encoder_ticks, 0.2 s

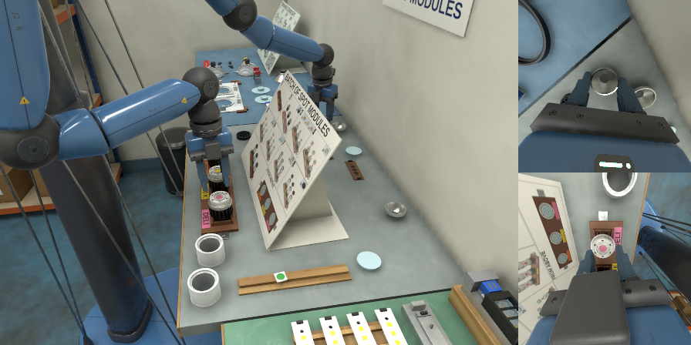R joints -46 -18 115 -6 -98 111, 259 -62 120, 5 -9 -99, -91 -41 -1, 40. L joints 30 33 33 -3 -60 -153, 528 490 29, 6 9 -99, 82 -57 0, 48. Torso joints 835. Base. Camera 449 -739 605, -11 82 -56, 99 10 -4
1525,1840,3354,1984,929,3311,40,2392,2420,2428,2010,1362,305,48,835,0,0,2048

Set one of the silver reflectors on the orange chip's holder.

1608,1770,3419,2014,949,3232,40,2392,2377,2548,2012,1287,301,44,835,0,0,2048
